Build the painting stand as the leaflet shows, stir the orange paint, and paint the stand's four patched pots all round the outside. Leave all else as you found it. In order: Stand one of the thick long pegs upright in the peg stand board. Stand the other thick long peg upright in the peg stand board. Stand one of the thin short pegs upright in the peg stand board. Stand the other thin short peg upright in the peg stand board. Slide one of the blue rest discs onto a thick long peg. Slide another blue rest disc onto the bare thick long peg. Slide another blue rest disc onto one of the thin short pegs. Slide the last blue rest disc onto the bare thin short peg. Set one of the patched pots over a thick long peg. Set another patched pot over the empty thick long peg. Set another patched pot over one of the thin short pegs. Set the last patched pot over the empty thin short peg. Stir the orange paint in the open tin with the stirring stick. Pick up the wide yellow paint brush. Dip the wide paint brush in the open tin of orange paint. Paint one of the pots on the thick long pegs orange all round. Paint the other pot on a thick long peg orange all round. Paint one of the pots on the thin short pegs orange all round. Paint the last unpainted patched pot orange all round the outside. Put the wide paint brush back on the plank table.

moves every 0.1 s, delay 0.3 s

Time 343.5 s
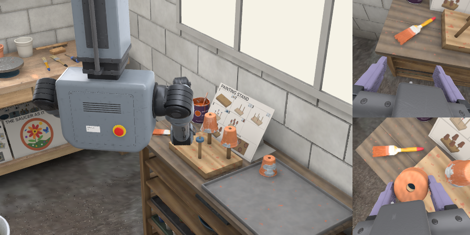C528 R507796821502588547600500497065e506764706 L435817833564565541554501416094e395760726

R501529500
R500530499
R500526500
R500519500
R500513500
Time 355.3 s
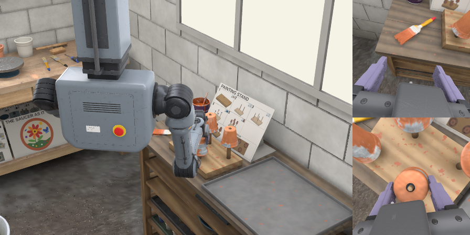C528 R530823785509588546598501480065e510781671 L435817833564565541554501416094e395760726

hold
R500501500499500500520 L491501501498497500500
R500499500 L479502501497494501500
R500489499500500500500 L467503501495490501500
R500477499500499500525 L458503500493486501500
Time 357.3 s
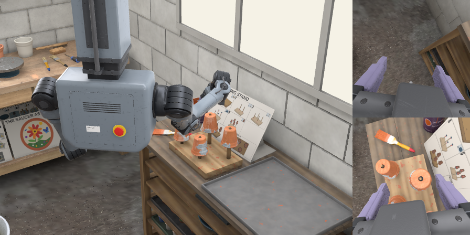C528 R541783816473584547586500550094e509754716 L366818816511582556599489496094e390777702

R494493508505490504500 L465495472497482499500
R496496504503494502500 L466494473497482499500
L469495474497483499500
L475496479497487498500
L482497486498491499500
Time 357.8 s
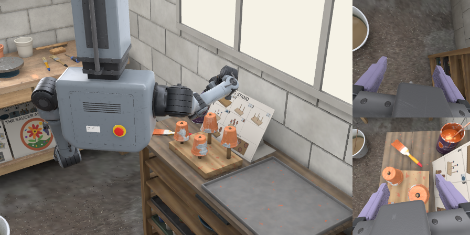C528 R539778824455576546571500570094e519741724 L346815802494585552594488531094e386780692

L491498493499495500500
hold
hold
R500499500
hold
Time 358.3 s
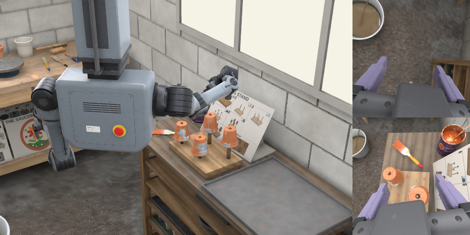C528 R539778823454576546570500571094e520740724 L336813794486587547587488548094e381782687

B500502497
B500506491
B500511485
B501516479
B502521474
B502525468
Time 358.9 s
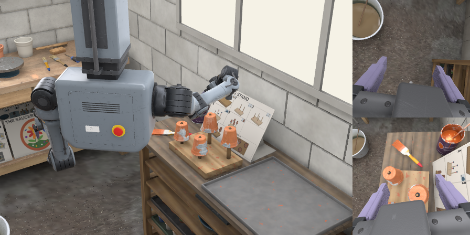C528 R540778822455576546571500570094e519740723 L337813795487587547587488547094e380782688

B502528462
B502532457
B502536452
B503540447
B504544443
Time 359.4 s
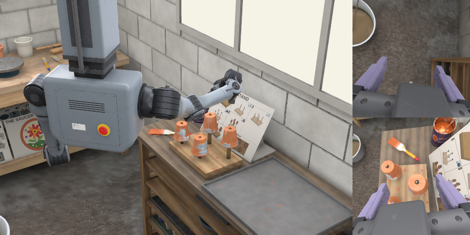C528 R547778813460576551579500562094e515740717 L341813809492587548592488537094e373782697

B504547438
B505549434
B505551431
B505554428
B506557425
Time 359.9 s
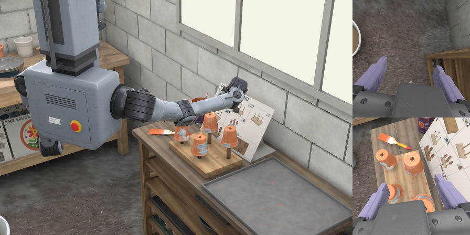C528 R556778794472576558590500544094e505740706 L354813833502587549598488517094e361782717

B506559422
B507560420
B507561419
B507561418
B507562417
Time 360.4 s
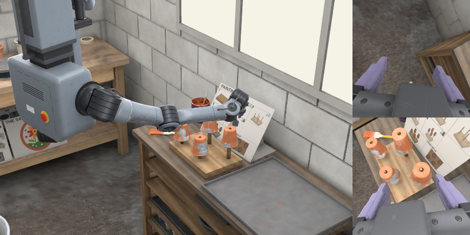C528 R562778765490576564599500516094e489740695 L380813859516587546599488489094e354782746

B507562417
B507562417
B506562418
B506561418
B507560420
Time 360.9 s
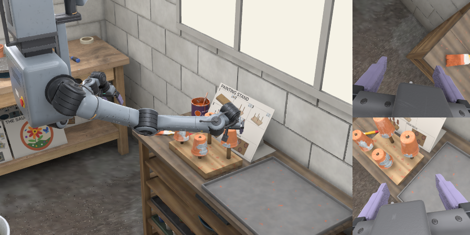C528 R559778732510576564599500484094e468740689 L416813879530587539590488458094e356782780

B507559422
B506556425
B505554427
B505552430
B505550434
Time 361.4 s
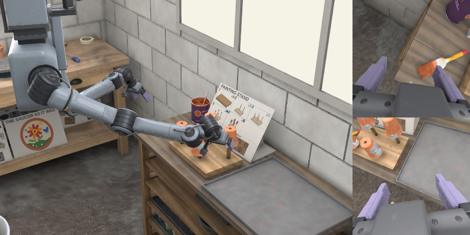C528 R546778702530576558589500455094e446740690 L456813887540587528573488432094e368782811

B504547438
B504544442
B503540446
B503536451
B502533457
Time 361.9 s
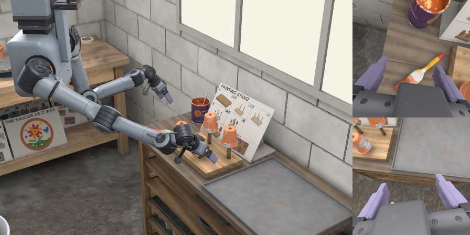C528 R529778681544576548574500433094e429740696 L490813883546587516552488416094e385782833

B502529462
B502525467
R500500499 B501521472
B501516478
B500511485
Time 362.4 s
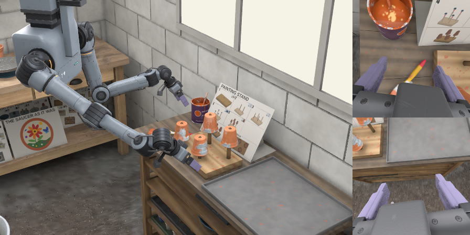C528 R514778670552576539560500420094e418740703 L512813875548587508536488407094e400782846

B500507491
hold
hold
hold
hold
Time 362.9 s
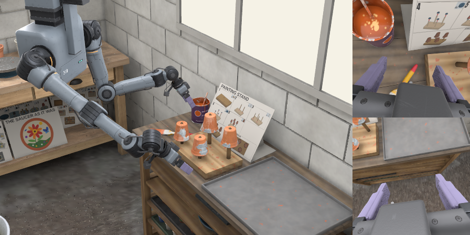C528 R507778666554576535554500416094e414740706 L521813871549587504529488405094e407782850

hold
L504500508500497501460
L509499517500493502460
L514498527501489503460
L517499533501486504500
